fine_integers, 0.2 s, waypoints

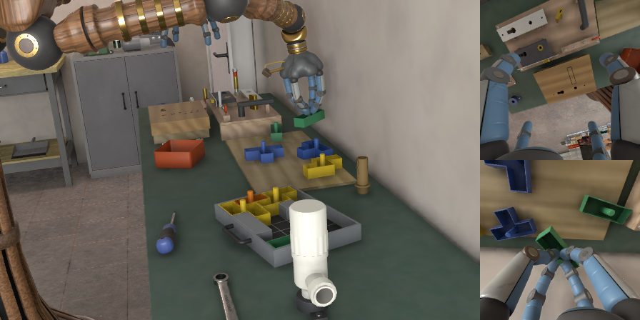R 863 -301 118, 13 -6 -99, 92 38 10, 7, tips 0 -14 178, 13 0 178, 0 13 178, -13 0 179. L 746 172 325, 0 0 -100, 0 -100 0, 195, tips 0 110 179, 110 0 179, 0 -110 179, -110 0 179. Base. Camera -315 -1627 551, 53 78 -31, 81 -58 -8
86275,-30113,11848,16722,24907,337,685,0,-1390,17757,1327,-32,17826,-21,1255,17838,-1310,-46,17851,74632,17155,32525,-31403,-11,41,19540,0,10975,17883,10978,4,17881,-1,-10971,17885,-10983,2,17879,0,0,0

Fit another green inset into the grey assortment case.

84104,-32874,12434,15910,25516,437,0,0,329,16682,-1435,-7,15863,55,-1418,15965,1390,45,15956,74683,17124,32495,-31388,-11,22,19540,0,10975,17883,10978,4,17881,-1,-10971,17885,-10983,2,17879,0,1,-2
